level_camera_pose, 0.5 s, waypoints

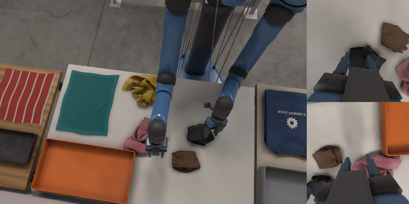R -2 1093 102, -2 94 -34, -100 0 5, 48. L 278 1153 210, -10 90 -42, -95 -22 -23, 50. Base. Camera 2039, -1 95 32, 100 1 0
R499773276498594466400500505048 L570788303490590458405478477050 B500500500

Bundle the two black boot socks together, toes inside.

L570793303489590458405478478050
